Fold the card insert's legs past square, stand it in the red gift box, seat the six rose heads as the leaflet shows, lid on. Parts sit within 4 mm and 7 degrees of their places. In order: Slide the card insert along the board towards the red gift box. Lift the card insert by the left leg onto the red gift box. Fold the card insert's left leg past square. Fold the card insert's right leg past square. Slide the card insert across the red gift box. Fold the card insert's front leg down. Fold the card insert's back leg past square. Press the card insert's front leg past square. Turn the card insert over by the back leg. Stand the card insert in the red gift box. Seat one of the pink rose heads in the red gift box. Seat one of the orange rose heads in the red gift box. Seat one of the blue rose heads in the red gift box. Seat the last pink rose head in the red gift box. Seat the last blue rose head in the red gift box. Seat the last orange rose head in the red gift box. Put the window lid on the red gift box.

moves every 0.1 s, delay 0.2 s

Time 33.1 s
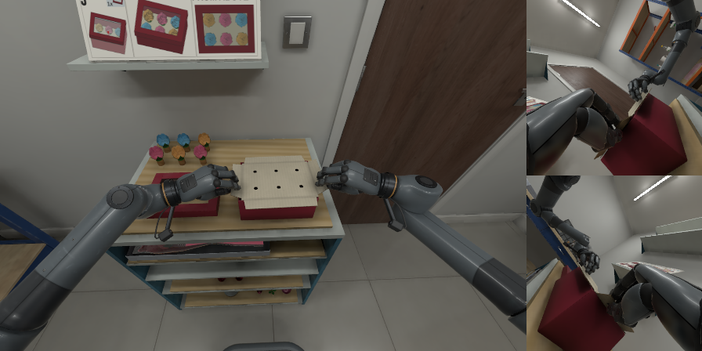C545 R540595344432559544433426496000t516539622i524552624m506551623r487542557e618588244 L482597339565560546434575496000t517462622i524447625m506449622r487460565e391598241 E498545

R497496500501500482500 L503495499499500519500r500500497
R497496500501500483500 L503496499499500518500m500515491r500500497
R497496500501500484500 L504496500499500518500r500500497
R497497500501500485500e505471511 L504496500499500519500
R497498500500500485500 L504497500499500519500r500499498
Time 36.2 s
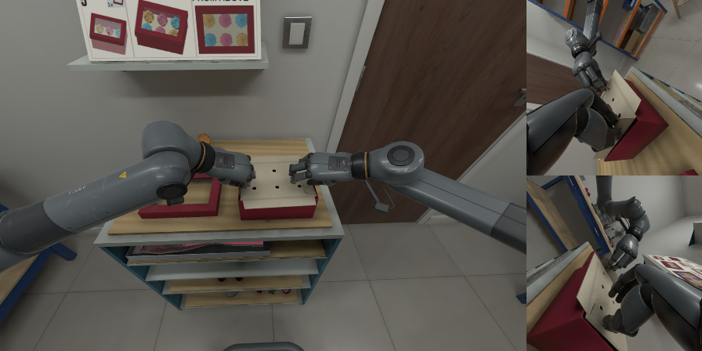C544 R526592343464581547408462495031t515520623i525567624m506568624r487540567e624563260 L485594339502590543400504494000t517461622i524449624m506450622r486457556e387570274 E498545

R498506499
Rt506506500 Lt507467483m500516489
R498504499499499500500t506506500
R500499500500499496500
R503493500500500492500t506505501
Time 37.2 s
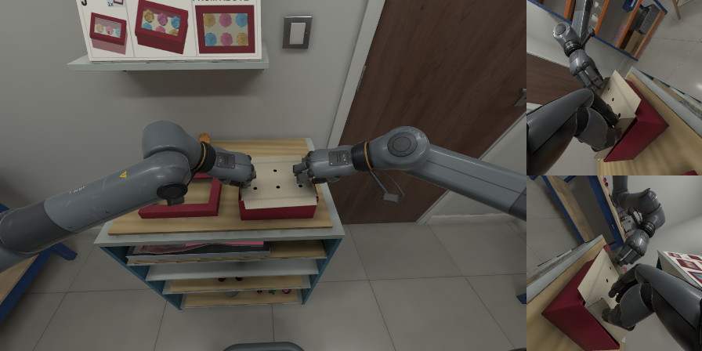C545 R531591343479586547402479495023t521529624i525567624m506568624r487540567e625551262 L486594339502590543400505494000t517461622i524449624m506450622r486457556e387570274 E498545

R504503500500500498500
hold
Rt499500500
hold
hold
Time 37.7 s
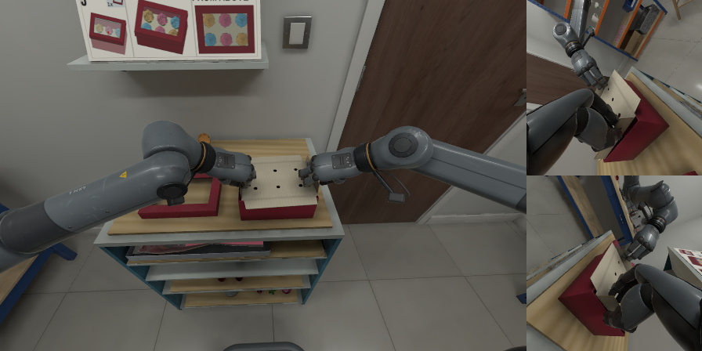C545 R536594343488587547401489495026t517525624i525567624m506568624r487540567e625548262 L486594339502590543400505494000t517461622i524449624m506450622r486457556e387570274 E498545

R500500501t500501500i500501501
R500499504500499500500t500506500i500497501m500495500
R500498506i500496500
R500499504500499500500t500506500i499494500m500495500
R500500501t500505500i499494500m500495500 Lt507468483m500517488
R500500500t500505500i500495500m500495500
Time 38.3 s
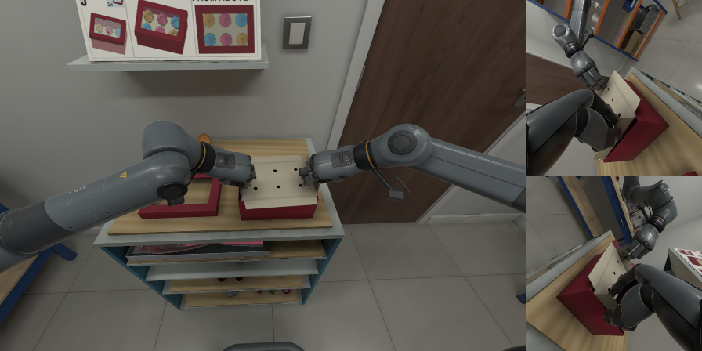C545 R536593345487587547401489494019t517530624i525566625m506564625r487540567e625549263 L486594339502590543400505494000t517461622i524449624m506450622r486457556e387570274 E498545

Rt500505500i499494500m500495500
Rt500505500i499494500m500495500
Rt500505500i499494500m500495500
Rt500505500i499494500m500495500
Rt500507497i500495498m500497498
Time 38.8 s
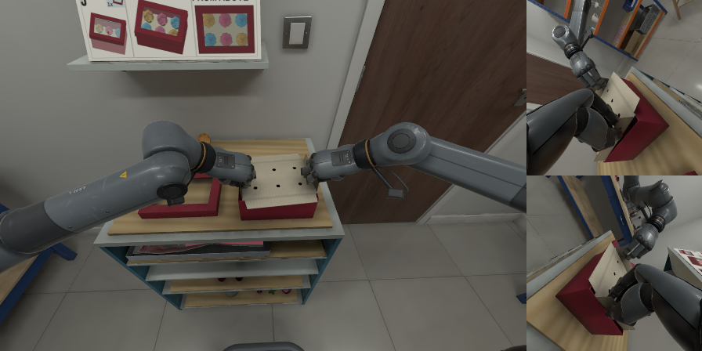C545 R536593345487587547401489493005t517536624i524557625m506557625r487540567e624550263 L486594339502590543400505494000t517462622i524449624m506451621r486457556e387570274 E498545

Rt503522491i499489495m500491495r500500498
Rt505535481i499483491m500484490r500500497
Rt506538478i499482490m500482489
Ri498481490m500482489r500500497
Rr500500497
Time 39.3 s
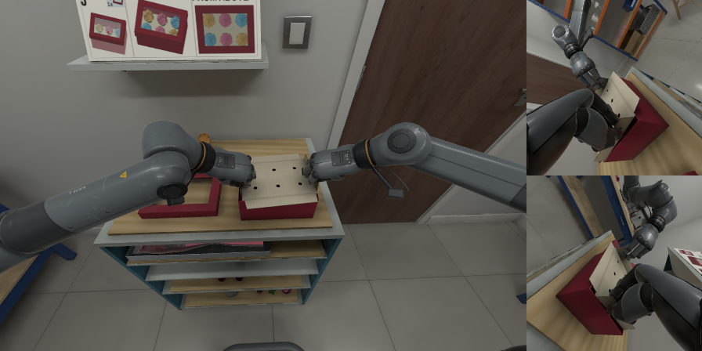C545 R536593345487587547401489493000t516540623i524552624m506554624r487540565e625550263 L486594339502591542400505494000t517462622i524449624m506451622r486457556e387570274 E498545

hold
Rr500500497 L500500500500500499500t505475489i499516492m500513492
R499500499500500499500 L497499499501500495500t501491497i500505498m500504498
R499500498500501498500 L495497499501500490500t500501500i500499500m500499500
R498499498500501497500t508536480m500481489r500501498 L499497500501500487500t500501500i500499500m500499500
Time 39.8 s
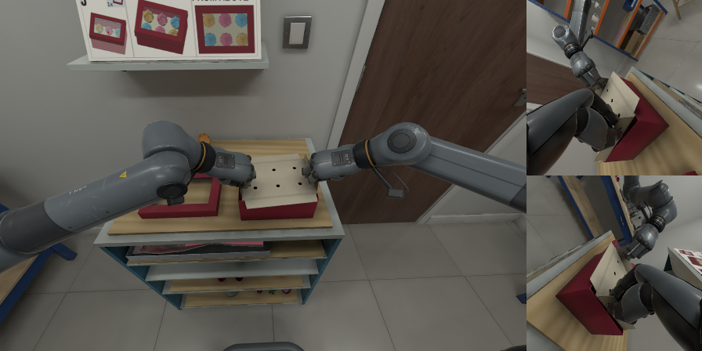C545 R536593345487587547401489493000t516541623i524552624m506554624r487540561e624550263 L486594339503591542400505494000t517462622i524449624m506450622r486457556e387570274 E498545

R498499498 L504497500501500485500t500501500i500499500m500498500
R499501498500501498500 L507497500501500484500t500501500i500498500m500498500
R499501499500501498500t508536479r500501498 L509498500501500483500t501504499i501492500m500493500r500501502
R499499499 L509498501501500484500t501510500i501486500m500487502r500501505
L509498501501500487500t501510499i501487500m500487502r500503507
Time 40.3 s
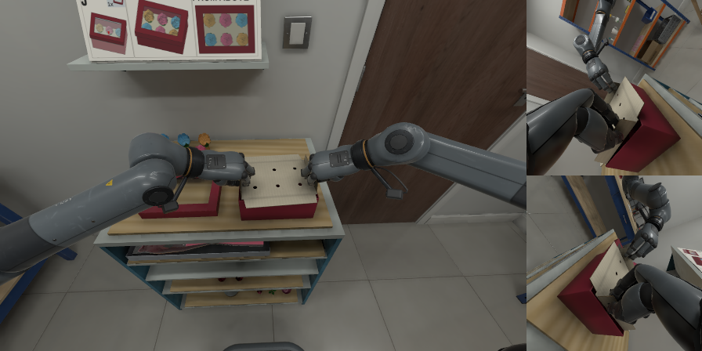C545 R535594344491588547400493494000t516541623i524552624m506554624r487541558e624548264 L487592339524587544404529495003t516467623i524447625m506448622r486457556e384574265 E498545

R499500500500500500500 L511499501501500492500t501508500m500490502r500502507
L512501500500500497500r500501505
L510504500499500502500t501498500r500500503
L506507501500500506500t502495500r500500502
L504510500500500508500t502493499m500499500
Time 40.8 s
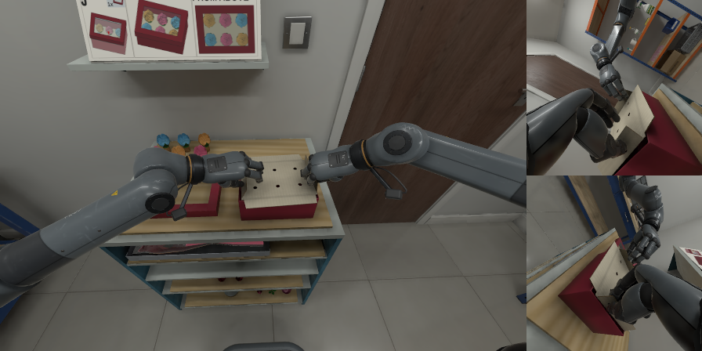C545 R535594344493588548400495494000t516541623i524552624m506554624r487542557e624548264 L493591339540580545412547495034t516484623i525433625m506433624r487460565e385581262 E498545

L503512500499500508500t502492500
L502509500499500505500t502492500
Lt503493500
Lt504494500
L501505501
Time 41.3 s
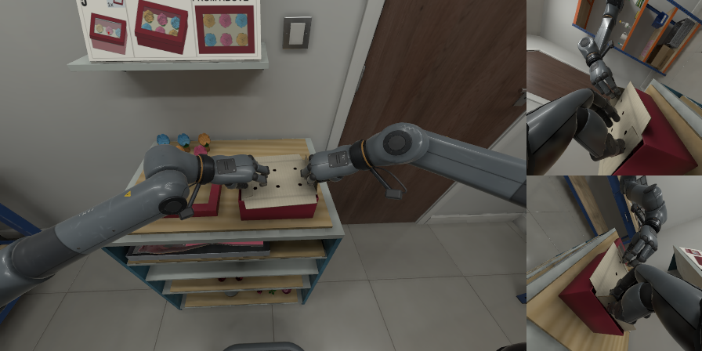C545 R535594344493588548400495495000t516541623i524552624m506554624r487542557e624548264 L494594340530584545407536495030t515479623i525432625m506432624r487460567e387581267 E498545

L500503501
L497496500t504497500
L492489499499500498500t504498500
L486487499500500496500
R500499499500499499500 L480491499500500495500t501501500
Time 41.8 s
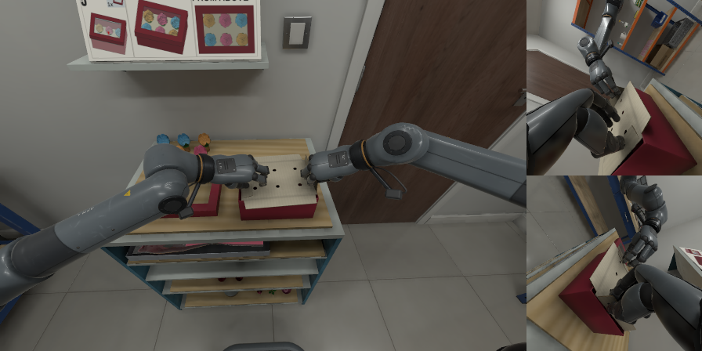C545 R535594344493588548400495494000t516541623i524552624m506554624r487542557e624548264 L494594340530584545407536495026t516474623i525432625m506432624r487460567e387580267 E498545

R499498501501494496500 L476493499500500494500t499502500
R499497505501488493500 L474494499500500492500t498502500
R499498511501484493500 L476496499501500491500t498501500
R500500515501482495500 L480499500501500490500t498500500
R499501516501482497500 L482500500500501490500
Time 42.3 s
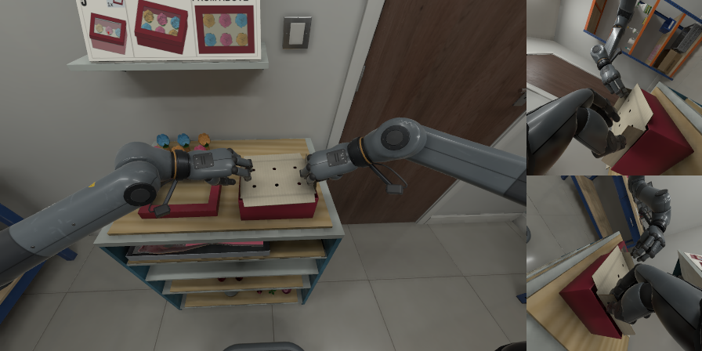C545 R535593345493588548401500485000t517541623i524553624m506553624r487542557e623549267 L484589339539581545411546495026t519474623i525432625m506432624r487460567e380575257 E498545

R498500516501482497500 L483500500500501491500
R497500516501482497500 L483500500500501491500
R496500516501482497500 L482500500500500490500
R495500516501482498500 L482501499500500490500
R494499516502482498500 L484503498501500490500e509520484
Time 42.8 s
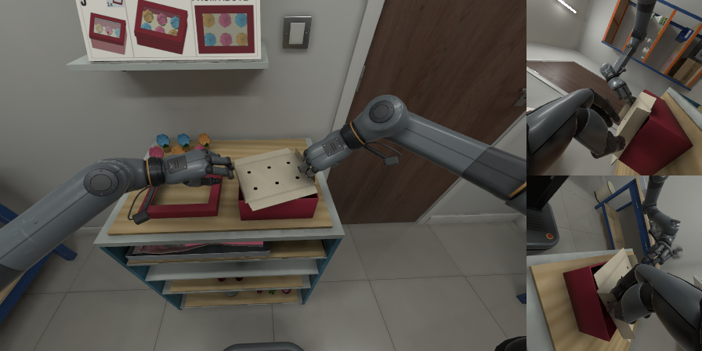C545 R534593353483587546412507453000t517541623i524554625m506552623r487542557e616556279 L474588339553572545421561496026t517475623i525432625m506432624r487460567e380581246 E498545

R492500516502482497500 L486506497501501490500e511520485
R491500515502482497500 L487508496500501491500e513521485
R490500514503482498500 L488511496500500491500e515521486
R489500514503482498500 L490513495500500490500
R488500513503482498500 L491513494500500490500
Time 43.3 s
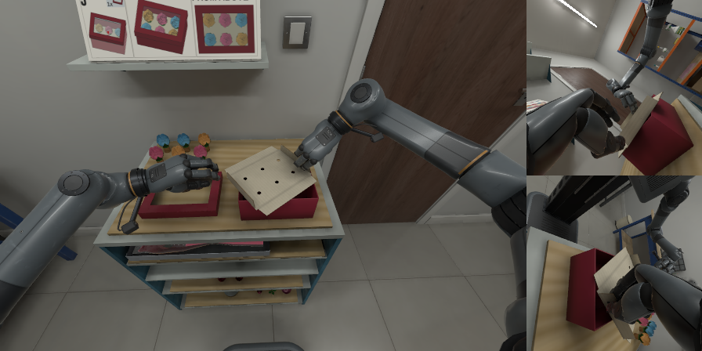C545 R530593361472587540433512427000t517541623i524554625m506552623r487542557e605559293 L466589337566560545434575497026t517475623i525432625m506432624r487460567e386592237 E498545

R488500513503482498500 L491514495500501491500
R487500512503482498500 L492515495501501491500
R486500512503482499500 L494514496501501490500
R485500510503482499500 L498511498500500492500
R484500509503482499500 L502508501500500495500
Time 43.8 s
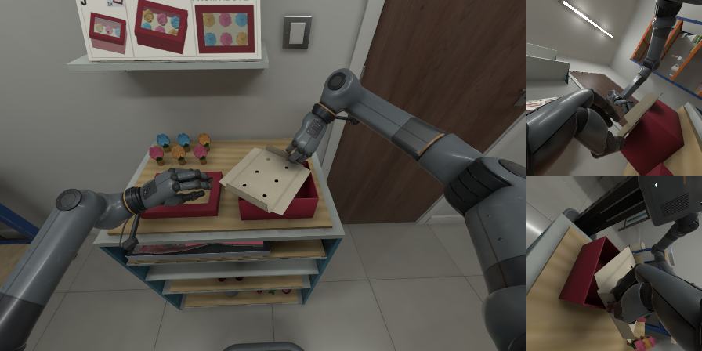C545 R523593368462586533462518409000t517541623i524554625m506552623r487542557e591557304 L462596335576547546448585498026t517475623i525432625m506432624r487460567e395603230 E498545

R483501509503482499500 L507505503500500497500
R483501508503482499500 L509502505
R483501507503483500500 L510500506
R484502506503484500500 L510500505e498498507
R489501503503490500500 L506500503e497498505
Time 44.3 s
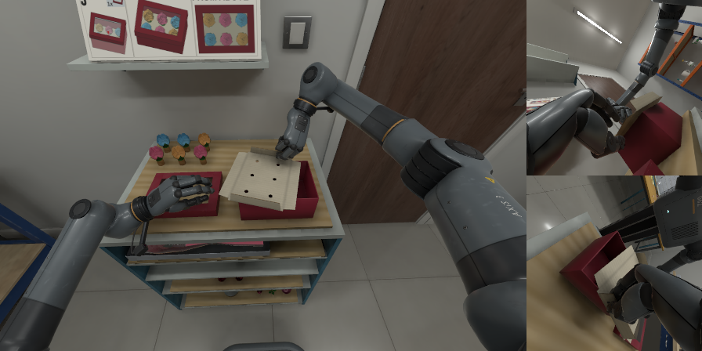C545 R514593373453585522495523403000t517541623i524554625m506552623r487542557e574554311 L464599335580539546456590499026t517475623i525432625m506432624r487460567e401608230 E498545

L502500501e499499502
hold
R501501500500500500500
hold
hold
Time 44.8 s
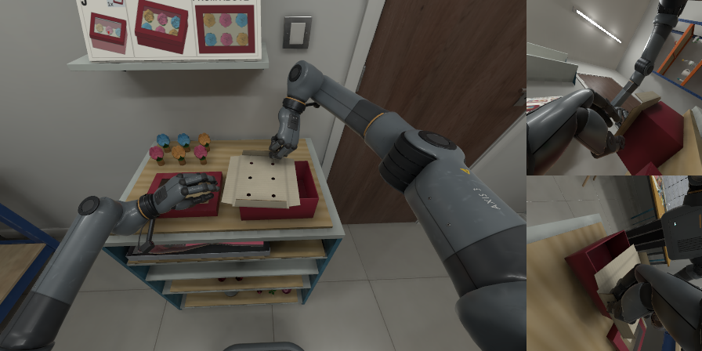C545 R510593374450585518510526404000t517541623i524553624m506552624r487542557e565552313 L467599337580539546456590499026t517475623i525432625m506432624r487460567e400607232 E498545

R500500501t505528486i499484493m500487493r500501500
Rt502510497i500494498m500496498
R500500500t500499500i500501500m500501500r500499500
Rt500499500i500501500r500499500
Rt500499500i500502500m500502500
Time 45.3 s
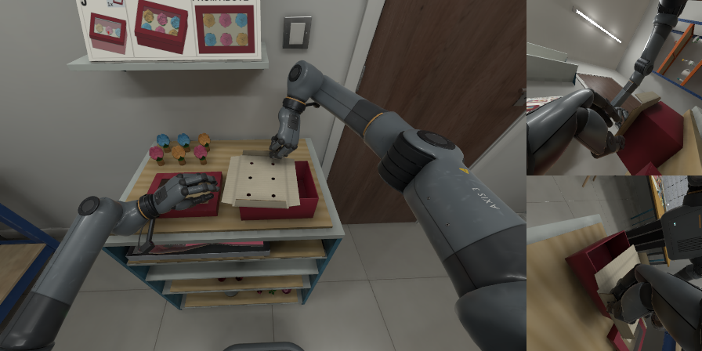C545 R510593374450585517510525404000t517541623i524554625m506552624r486542556e565552313 L467599337580539546456590499026t517475623i525432625m506432624r487460567e400607232 E498545

Rt500499499i500502500m500503500
Rt500495499i501506500m500506500r500500502
Rt499488499i501513499m500511500r500499505
Rt499486500i502517499m500512500r500499507
Rt500490501i502517500m500509501r500499506
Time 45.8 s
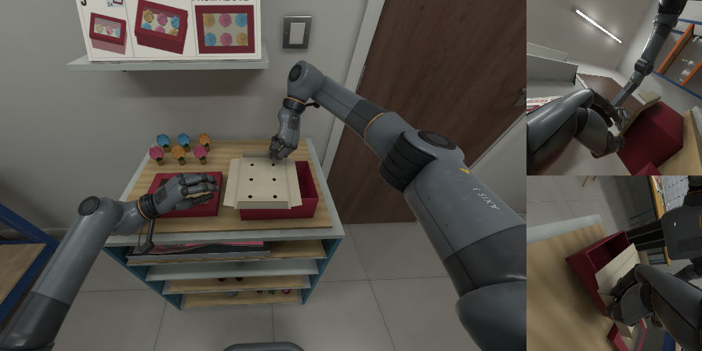C545 R510593374450585518510526404003t517537623i524556624m506556624r487542557e565552313 L467599337580539546456590499026t517475623i525432625m506432624r487460567e400607232 E498545

Rt500496501i501514500m500505501r500500505
hold
Ri501509501r500500502
Ri501507502
R500499500r500500501
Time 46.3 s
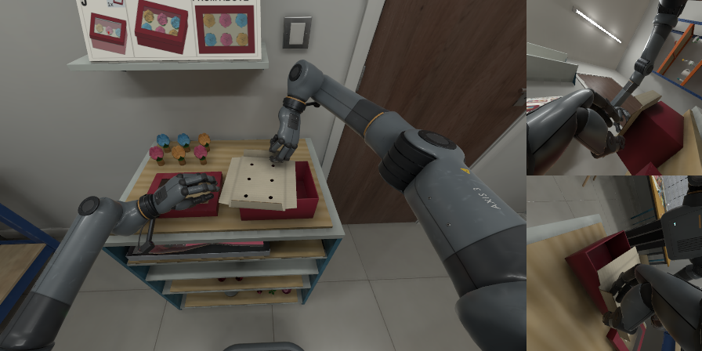C545 R510593374450585518510526404029t517524624i526570623m506568625r487540565e565551313 L467599337580539546456590499026t517475623i525432625m506432624r487460567e400607232 E498545

R500488500i500505503
R500477500i500503502
R500480500i500495501
Ri499493500
Ri499493499
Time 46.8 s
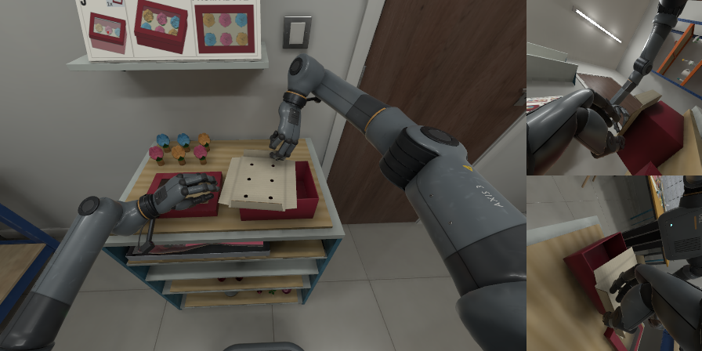C545 R510589374450585517510526404032t517524624i526577625m506569625r487541567e565549313 L467599337580539546456590499026t517475623i525432625m506432624r487460567e400607231 E498545

hold
R500499500499501501500 L502500502500501500500t500498500i500503500m500502500
R503494498496505504500 L510499512500507500500t500496500i500505500m500505500
R507491496492509507500 L519498522500512500500
R513495494490512508500 L522498520499509500500t500497500i500505500m500505500
